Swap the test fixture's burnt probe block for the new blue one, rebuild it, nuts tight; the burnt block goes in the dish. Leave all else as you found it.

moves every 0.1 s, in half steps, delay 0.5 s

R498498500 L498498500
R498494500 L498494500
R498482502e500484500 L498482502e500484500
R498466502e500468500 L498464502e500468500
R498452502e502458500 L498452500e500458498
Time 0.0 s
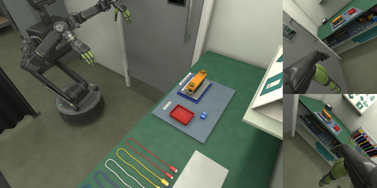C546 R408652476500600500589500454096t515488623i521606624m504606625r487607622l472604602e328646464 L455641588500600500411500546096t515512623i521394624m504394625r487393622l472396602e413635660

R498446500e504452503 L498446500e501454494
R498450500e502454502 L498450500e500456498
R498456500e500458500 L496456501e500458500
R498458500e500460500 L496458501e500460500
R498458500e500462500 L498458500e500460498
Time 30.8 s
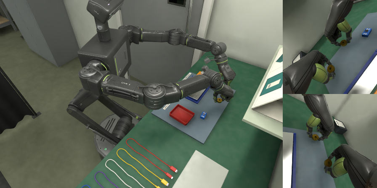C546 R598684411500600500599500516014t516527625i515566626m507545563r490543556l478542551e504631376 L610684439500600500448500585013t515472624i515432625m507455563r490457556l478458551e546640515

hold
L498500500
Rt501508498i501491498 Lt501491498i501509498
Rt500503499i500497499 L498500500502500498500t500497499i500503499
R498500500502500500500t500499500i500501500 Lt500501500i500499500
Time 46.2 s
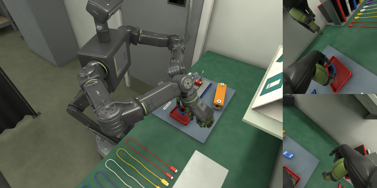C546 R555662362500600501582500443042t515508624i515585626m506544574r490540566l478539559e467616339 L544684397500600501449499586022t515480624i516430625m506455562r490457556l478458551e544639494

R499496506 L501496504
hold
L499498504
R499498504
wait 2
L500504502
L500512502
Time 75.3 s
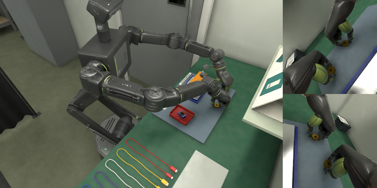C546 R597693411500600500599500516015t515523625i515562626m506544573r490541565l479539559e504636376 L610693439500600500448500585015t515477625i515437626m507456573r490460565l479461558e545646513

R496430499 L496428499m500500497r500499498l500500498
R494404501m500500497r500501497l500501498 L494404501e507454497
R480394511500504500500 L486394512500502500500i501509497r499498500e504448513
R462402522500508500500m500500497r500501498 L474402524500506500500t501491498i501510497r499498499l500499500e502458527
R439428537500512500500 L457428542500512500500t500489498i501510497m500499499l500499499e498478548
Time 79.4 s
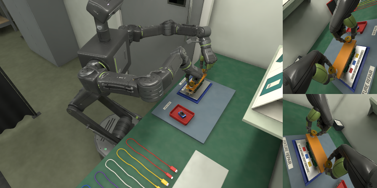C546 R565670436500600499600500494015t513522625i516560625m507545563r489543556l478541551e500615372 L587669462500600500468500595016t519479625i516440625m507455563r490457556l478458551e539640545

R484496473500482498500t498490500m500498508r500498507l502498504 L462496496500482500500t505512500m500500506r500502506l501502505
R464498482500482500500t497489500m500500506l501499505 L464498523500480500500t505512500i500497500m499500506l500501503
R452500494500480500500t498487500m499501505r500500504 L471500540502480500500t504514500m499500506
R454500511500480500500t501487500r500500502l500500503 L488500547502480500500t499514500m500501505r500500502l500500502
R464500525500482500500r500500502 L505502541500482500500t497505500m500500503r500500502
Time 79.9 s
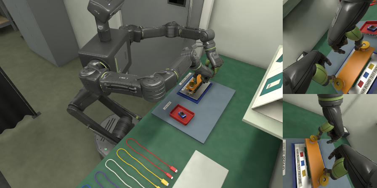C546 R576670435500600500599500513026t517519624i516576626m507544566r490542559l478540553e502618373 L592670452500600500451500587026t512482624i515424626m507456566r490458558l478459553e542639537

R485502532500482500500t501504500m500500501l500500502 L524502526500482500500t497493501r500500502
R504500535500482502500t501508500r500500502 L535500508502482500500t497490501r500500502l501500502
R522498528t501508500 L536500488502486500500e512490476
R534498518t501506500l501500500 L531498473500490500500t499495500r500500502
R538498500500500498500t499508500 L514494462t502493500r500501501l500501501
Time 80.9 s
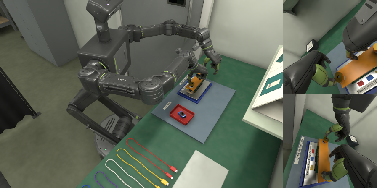C546 R571671443499600500593501538036t518510624i516578625m506544574r490541566l479539560e501620372 L596670460500600500427500569037t510491625i515421626m506456574r490459566l479460559e540637542

R454500499t498491501 L475498541t505508501
R461500518t501490501 L495498542t499508501
R479500531t504492501 L518500529t496506500
R502500537t506496500 L533500511t495504500
R524500528t505499500 L538498490t494501500
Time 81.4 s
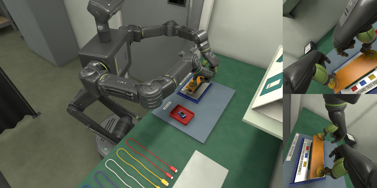C546 R572671434500600500593500538022t512524624i516578625m506544574r490541566l479539559e499621368 L589670455500600500428500569022t519476623i515421626m506456574r490460566l478461560e541638540

R536498516t504503500 L533496471t495497500
R539498498t502506500 L517496458t496492500
R534498479t499509500 L497498455t501489500
R516498464t495508500 L475496464t506489500
R495498455t492505500 L457496479t510491500
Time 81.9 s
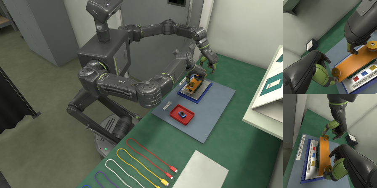C546 R567671441500600500593500538037t514509624i516578625m506544574r490541566l479539559e499620368 L592670463500600500427500569037t519491624i515421626m506456574r490460566l478461560e539638545

R472498459t491501500 L450498498t514497501
R454498472t492495500 L452498519t513506502e486496536
R450500496t496491500 L472498538t508511502
R459500518t500490500 L493498543t503513502
R481500531t503493500 L517502533t498512501
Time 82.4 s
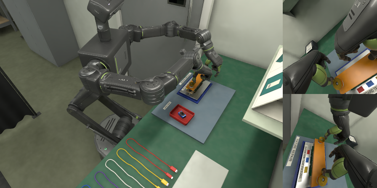C546 R575671439500600500593500538026t521520624i516578625m506544574r490541566l479539559e502621372 L595670456500600500428500569025t505479623i515421626m506456574r490460566l478461560e542638538

R504500537t504497500 L534504516t494510501
R524500528t504500501 L538502492t494505500
R536500516t503504501 L535498473t493499500
R541498498t501508501 L519496458t494493500
R538498480t498510500 L500498451t498487500
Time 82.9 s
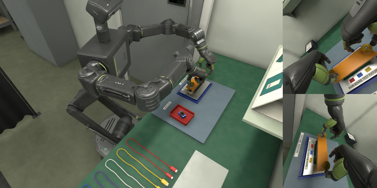C546 R565671436500600500593500538031t511515624i516578625m506544574r490541566l479539559e497620365 L588669461500600500428500569029t523483624i515421626m506456574r490460566l478461560e539638546

R520498461t495508499 L474496457t504485500
R496498451t494504499 L454496472t510487500
R468496458 L444496497t515493501
R451494476t498498500 L448498524t514502501
R447496504t500496500 L470498548t508506501
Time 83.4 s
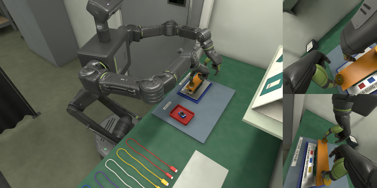C546 R573671442500600500593501538033t520513625i516578625m506544574r490541566l479539559e502621373 L596670458500600500427500569042t508496624i515421626m506456574r490460566l478461560e541638540

R454498521t501496500 L493498554t502507501
R475500516 L503500533t497506501
R491500505 Lt495504501
L499498496t496502500
hold
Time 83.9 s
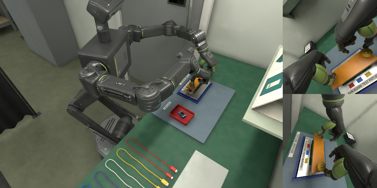C546 R569671432500600500593500537027t513519624i516578625m506544574r490541566l479539559e498621365 L587670457500600500428500569024t518478624i515421626m506456574r490460566l478461560e540638542

hold
R498498500
R503498509 L508498499
R512498524 L527500496
R524498530 L536498488e512494476
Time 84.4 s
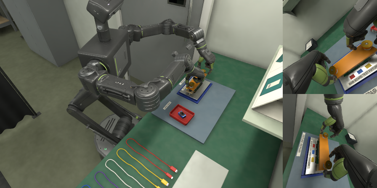C546 R564671436500600500593500538031t515515624i516578625m506544574r490541566l479539559e497620364 L587670463500600500428500569031t516484625i515421626m506456574r490460566l478461560e538639548

R534498526 L536498477
R539498510t500504500 L526496464
R538498488t498507500 L510498453t502492500
R527498470t496507500 L487498455t505491500
R507498459t493505500 L463498468t508493501
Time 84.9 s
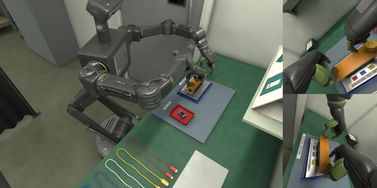C546 R566671439500600500593500538033t515513624i516578625m506544574r490541566l479539559e499620367 L591670463500600500428500569034t515488624i515421626m506456574r490460566l478461560e538639546

R482498459t493501500 L449498490t509498501
R463498468t494497500 L450498518t506502501
R454498486t497492501 L468496537t501504500
R452500507t500490501 L489498545t498504500
R466500523t503490501 L510498538t496504500
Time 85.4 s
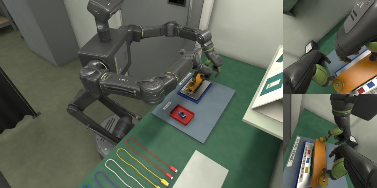C546 R575671438500600500593500538025t518521624i516578625m506544574r490541566l479539559e501622371 L594670454500600500428500569026t512480624i515421626m506456574r490460566l478461560e542638538

R488500537t506494501 L531498521t496503500
R512500536t504499500 L540498500
R532500527t503502500 L540498478
R541498509t502505500 L526498462t500497500e519490458
R542496489t500508500 L508498453t502494500e517492460
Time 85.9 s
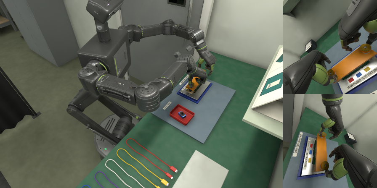C546 R566671436500600500593500538031t511515624i516578625m506544574r490541566l479539559e498621365 L588670462500600500428500569030t516484625i515421626m506456574r490460566l478461560e538639547

R529496468t497508499 L485496455t505493500
R508496453t495505499 L461496467t507494500
R481496454t496502499 L447498489t509498500
R459498467 L448498518t507503500
R451498490t499496501 L466496537t503504501
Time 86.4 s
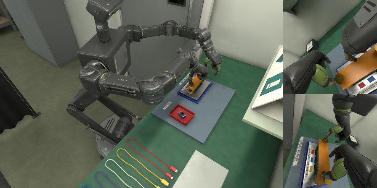C546 R572671443499600500593501538035t519511625i516578625m506544574r490541566l479539559e502621373 L597671459500600500428500569035t510489624i515421626m506456574r490460566l478461560e541638541

R454498511t501495501e490490486 L489498545t499504501
R469498529t503495501e501490504 L512500536t497503501
R492498539t502497500e514494525 L531498521t497501500
R514500537t502499500 L538498500
R534498526 L538498478
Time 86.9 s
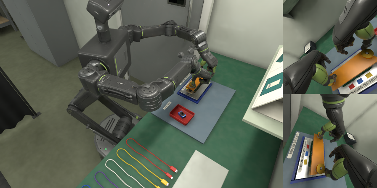C546 R570671433500600500593500538026t513520623i516578625m506544574r490541566l479539559e499622367 L587671456500600500428500569028t518482624i515421626m506456574r490460566l478461560e541638541

R541498509t500502500 L528496462
R540498488t498505500 L508496453t502494500
R527498468t496505500 L485496455t504494500
R508498453 L461496467t507495500
R483498453t493501500 L449498490t508499500e496496514
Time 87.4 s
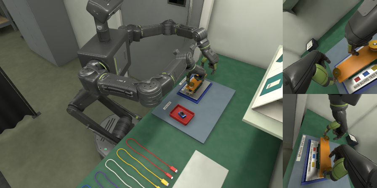C546 R569671442500600500593500538035t517511625i516578625m506544574r490541566l479539559e501620371 L595671462500600500428500569035t513489625i515421626m506456574r490460566l478461560e540639543

R459500463 L449498516t507503500
R450500486t496495500 L466496537t503504500
R452500510t499494500 L489498545t500504500
R469498527t501496500 L512500538t497503501
R492500537t503498500 L531500521
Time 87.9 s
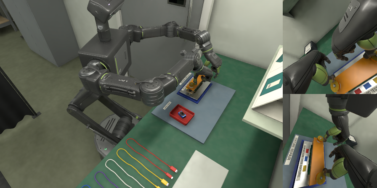C546 R575671436500600500593500537026t517520624i516578625m506544574r490541566l479539559e501621371 L592671454500600500428500569025t514479624i515421626m506456574r490460566l478461560e542638538

R515500535t504500500 L538498500t497501500
R532498525 L538496476
R541496511t502506500 L527496460t499497500
R542498489t500508500 L510496453t502493500
R529498468t498507500 L485496455t505491500
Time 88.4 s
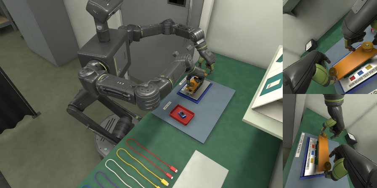C546 R565671437500600500593500538032t512514624i516578625m506544574r490541566l479539559e498620365 L589671463500600500428500569031t517485624i515421626m506456574r490460566l478461560e538638547

R508498453t495505500 L461498467t508492500
R483496455 L448496485t513494501
R459496465t496498500 L442496509t518499502e489494531
R450496486t498496500 L449496526t521507503e483496542
R448496508t500493500 L465496541t521516504
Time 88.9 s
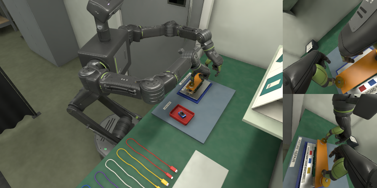C546 R574672441500600500593501538030t519516624i516578625m506544574r490541566l479539559e502621373 L597671457500600500428500569034t507488624i515421626m506456574r490460566l478461560e542638539

R463494527t501495500 L478498539t522527505
R485496540t501496500 Lt521535505
R512498540t502498500 Lt519541505
R533498534t506503501 L481510503t517546504
R542498519t510511501 Lt516549502
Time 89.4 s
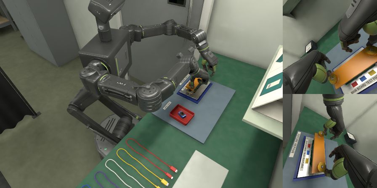C546 R567672434500600500593500538028t513518624i516578625m506544574r490541566l479539559e497620364 L589670460502600499428502570005t509458619i515421626m506456574r490460566l478461560e539638546

R544498505t514519501 Lt516554500
R528500490t516520501 Lt515552498
R505500466t510515499 Lt513551497
R483502457t505513499 Lt508551497
R463504464t500508499 Lt507550497
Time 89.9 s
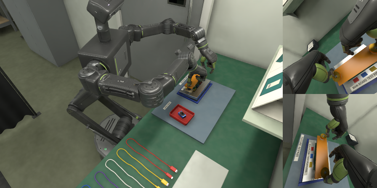C546 R570671440499600499593501538047t503499623i516578625m506544574r490541566l479539559e500620370 L590669462502600499427502569008t517462620i515421626m506456574r490460566l478461560e538637548

R452500486t496497501 Lt506547496
R450496510t494493501 Lt509544496
R461496518t495491501 Lt510540496
R477500515t499489501 Lt510534496
R489502506t502487501 Lt510526496
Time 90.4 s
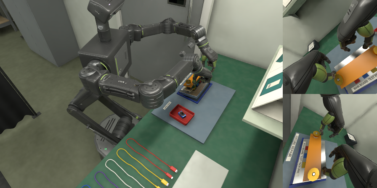C546 R571672434500600500593500538022t521524623i516578625m506544574r490541566l479539559e499621367 L590667462502600499427502569019t517473625i515421626m506456574r490460566l478461560e538637547

Rt504490501 Lt511522497
Rt501498500 Lt510520497
Rt500502500 Lt510518498
Rt500504500 L484506501t510516498
L484494501t510514498
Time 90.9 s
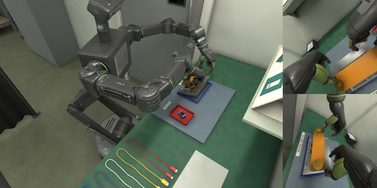C546 R564671436500600500593500538029t513517624i516578625m506544574r490541566l479539559e497620364 L589668463501600499428501569031t513485625i515421626m506456574r490460566l478461560e538637548

L484482501t509515498
L484474499t508515499
L484476499
Lt503513501
L498496498t496495502
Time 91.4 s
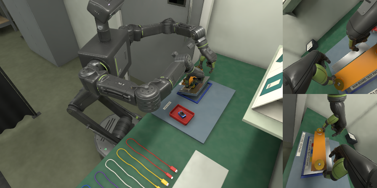C546 R564672436500600500593500538032t515514624i516578625m506544574r490541566l479539559e497620364 L589668463500600500428500569028t513482623i515421626m506456574r490460566l478461560e538637547

Lt494491502
L500510498t496492502
L496522499
L496526499
L496524499t500499500
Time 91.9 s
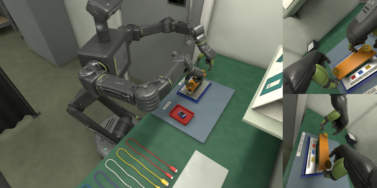C546 R563671436500600500593500538031t515515625i515578625m506544574r490541566l479539559e497621364 L587664464500600500428500569039t519493623i515421626m506456574r490460566l478461560e538636547

L498514500
R498498498
hold
hold
R492498497t500504500i499495500 L489498502t500496500i500506500
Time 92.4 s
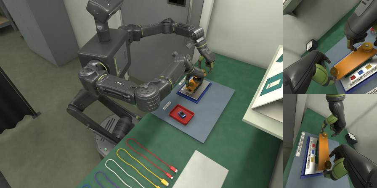C546 R564671436500600500593500538031t515515625i515578625m506544574r490541566l479539559e497621364 L587670463500600500428500569031t515485625i515421626m506456574r490460566l478461560e538638548

R486498496t500505500 L483498505t500495500
Ri500495500 L487498504i500506500
Rt500504500i500495500 Lt500496500i500506500
R498498498t500504500i500495500 Lt500496500i500506500
Rt500504500i500495500 Lt500496500i500507500
Rt500505500i500495500 Lt500495500i500507500
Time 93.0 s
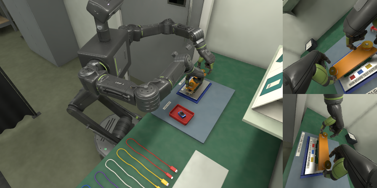C546 R564672436500600500593500538030t515516625i515577625m506544574r490541566l479539559e497621364 L587671464500600500428500569030t515484625i515422626m506456574r490460566l478461560e537638548

Rt500505500i500495500 Lt499495500i500507500
Rt500505500i500494500 Lt500495500i500502499
Rt500500499i500494500 Lt500493498i501510497
R498500500t501508498i501492498r500500499 Lt502480494i504523492m500500497r500499498l501499498
Rt502522493i503479492m500500497r500500497l500500498 L498500500t503468488i506535485r500500497
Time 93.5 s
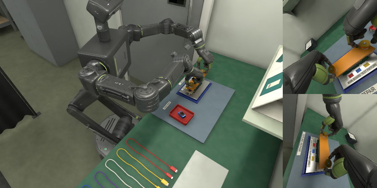C546 R563672435500600500593500538020t515522625i515570626m506544574r490541566l479539559e496621363 L586671464500600500428500569018t515478625i515432626m506456574r490460566l478461560e537638549

Rt504535487i506469485 Lt504465485i507537482m500500497l501499497
Rt504537485i506467484m500500497r500500497l501500497 Lt504467487i505534484m500500497r500500497
Rt504537485m500500497r500500497 Lt504471489i504530487m500500497r500500497l501500498
Rm500500497l501501497 Lt505470489i505532486m500500497r500500497l500500498
R496498499500504500500m500500497r500500497 L496498499500504500500t505472490i504530487m500500497r500500497l500500498
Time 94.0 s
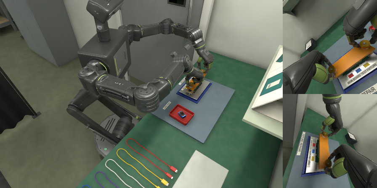C546 R563672435500600500593500538015t515525624i515565626m506544574r490541566l479539559e496621363 L586671464500600500428500569013t515474624i515435626m506456574r490460566l478461559e537638549

R496498499500522500500m500500497l500500498 L496498499500524500500t504480494i502522492m500500497l500500498
R498498500500544500500m500500497r500501497l500500498 L496498499502548500500t504482495i503521493m500500497r500499497l500499498
R498498500500554500500 L496498499500560500500t503479493i504524491m500500497l500499498
R496498499500556500500m500500497r500501497l500501498 L496498499500562500500t500475492i505528489m500500497r500499498l500499498
R496498499500556500500 L496498499500562500500t499473490i506531487m500499498r500499498l500499498
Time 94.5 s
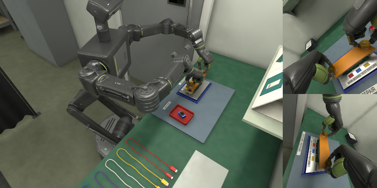C546 R563672435500600500593500538012t515527624i516564625m506544570r490540562l479539556e496621363 L586671464500600500428500569012t514473624i517436626m506456569r490460561l479460555e537639549

R498498500500556500500 L494498499500562500500t497470488i507534484
R498498500500556500500t507536485m500501498r500501499l500501499 L494498499500562500500t495468486i508537481r499499499e518496464
R496498499500552500500 L494498499500558500500r499498499
R498498500500540500500 L496496499500544500500t493469487
R498498500500526500500 L496496499502532500500t492469487
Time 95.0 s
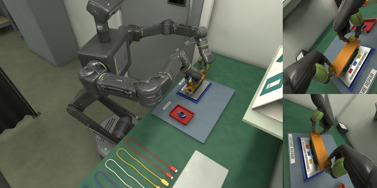C546 R563672435500600500600500500012t513527624i516564625m506544565r490541558l479540553e499618369 L586671464500600500461500592011t521472624i515436626m506456564r490459558l478459552e537640548

R498498500500520500500 L494496499502524500500
R498498500500498500500 L496498499500496500500
L498498500t490469486i507537481
hold
R498498500
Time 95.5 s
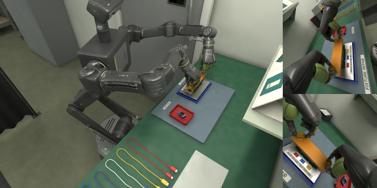C546 R563672435500600500589500454012t514527624i516564625m506545563r490542556l478541551e504616379 L586671464500600499511501599010t524470624i515436626m506455563r490457556l478458551e541640540

Lt490468486i507538481
R498498500500502500500
R498498500500518500500
R498498500500538498500 Lt489468486
R498498500500550498500
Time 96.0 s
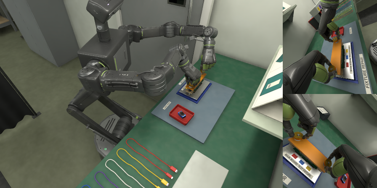C546 R563672435500600500587500451012t515527624i516564625m506545562r490542556l478541551e504616380 L586671464500600500513500599010t523471624i515436626m506455563r490457556l478458551e541640540

R498498500500552500500
R498498500500552500500 Lt488469486i507538480
R498498500500550500500
R498498500500532500500
R498498500500512500500t508536484r500501499 Lt488468486i507539480
hold
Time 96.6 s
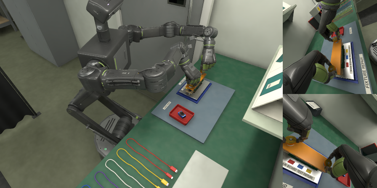C546 R563672435500600500573500432012t515527624i516564625m506545562r490542556l478541551e506616386 L586671464500600500513500599010t522471624i515436626m506455563r490457556l478458551e541640540

hold
R498498500500500498500t503521494i502481493
R498498500503500496500t499502500i500498500 Lt488468486
Rt499498500i501501500r500499500
Rt499496500i501503500
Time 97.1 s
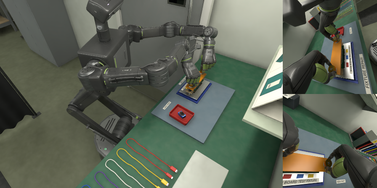C546 R562672435500600500547500411012t515527624i516564625m506545562r490543556l478541551e509617394 L586671464500600500513500599011t520471624i515436626m506455563r490457556l478458551e541640540

Rt500491500i501508500m500499502r500499502l500499501
R498498498500494500500t500490500i499511500m500499506r500497503l500499504
R498498498498460502500t500494500i499507500r500499506l500499503
R498496498498422502500t500499500m500500506r500499504l501499505
R498496498500406500500m500500506r500500503
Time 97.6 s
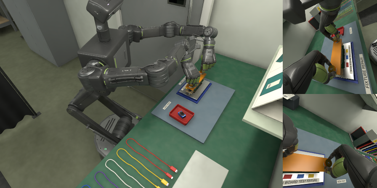C546 R562672435501600501547500411015t515525624i516567626m506545562r490542556l478541551e509617394 L586671464500600500513500599011t519472624i515436626m506455563r490457556l478458551e541640540

R498498498500402500500i500499500m500500505r500500502l500500503
R498498500500402500500r500500502l500500502
R496498499500402500500m500500502r500500502l500500502
R496498499500406498500r500500502
R498498500502412498500r500500502
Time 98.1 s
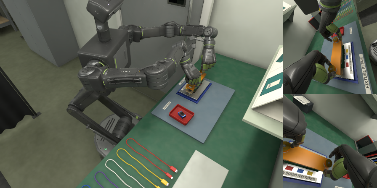C546 R563672435500600500571500429028t514517624i515576626m506544569r490540561l478540555e507616387 L586671464500600499513501599011t519472624i515436626m506455563r490457556l478458551e541640540

R500496498502442498500r500500502
Rl501499501
R498498500
R498500500500500500500
hold
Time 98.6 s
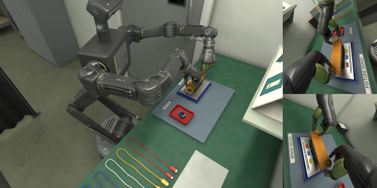C546 R562672435500600499598500522027t515518624i515575626m506544574r490540564l478540559e497619364 L586671464500600500513500599012t518472624i515436626m506455563r490457556l478458551e541640540

hold
hold
hold
hold
hold
hold
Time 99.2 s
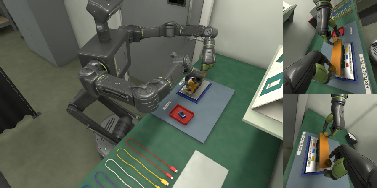C546 R563672435501600500592499538027t515518624i515575626m506544574r490540566l479539560e496620363 L586671464500600500513500599012t518472624i515436626m506455563r490457556l478458551e541640540

R498500500t501505500i500495500
R498500502
R498500502500500502500t501505500i500495500
Rt500505500i500494500
Rt500504500i500494500
Rt500504500i500494500
Rt500499500i500494500
Rt500508498i500492498m500500499l500500499
Rt502522493i503479492m500500497r500500497l500500498
Rt503535487i506468485l500500497
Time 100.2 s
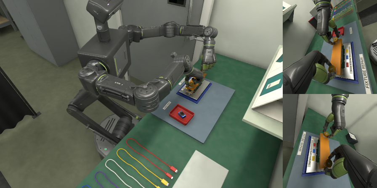C546 R563672436500600500592500538018t515523625i515569626m506544574r490540566l479539560e496620364 L586671464500600500513500599011t518472624i515436626m506455563r490457556l478458551e541640540

Rt504536485i507467483m500500497l501500497
Rt504537485i506466484m500500497r500500497
Ri507466484m500500497l501501497
Rt505536485m500500497r500500497
R498496498t504529489i504473488m500500497r500500497l500500498
Rt503522493i503479492m500500497l500500498
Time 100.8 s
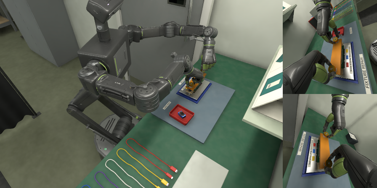C546 R563672436500600500592500539013t515526624i515564625m506544572r491540564l479539558e496620364 L586671464500600500513500599012t518472624i515436626m506455563r490457556l478458551e541640540

Rt503521494i503480493m500500497r499501497l500500498
R498496500t502517495i501483494m500500497l500501498
Rt502521494i503480493m500500497 Lt490467485i507539479
Rt502517495i502483494m500501498r500501499l500501499
R498496500500512498500t501517495l500501499
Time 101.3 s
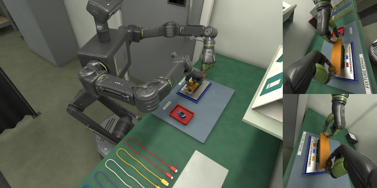C546 R563672435500600500592500538012t515527624i517564626m507544567r491540560l479539554e496620363 L586671464500600500513500599012t518472624i515436626m506455563r490457556l478458551e541640540

R498496498500536498500t502521494i504480493r500501499
R498496498500550500500t502525492i503477491r500501499l500501499
R498496500500556500500t503523493i503478492r500501499
R498496500500556500500t503517496i502483495m500500499r500501499
R498496498500556500500t503521494i504480493r499501499
